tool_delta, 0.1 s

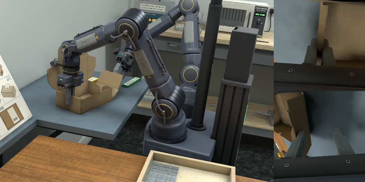R -51 546 1687, -37 72 -59, 38 69 61, 52. L -229 572 1402, -1 100 0, 53 1 85, 9. Base. Camera 617, 3 34 94, 100 -9 0

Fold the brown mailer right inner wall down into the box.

R501473511510499500510 L499501503500499500495 B500500500
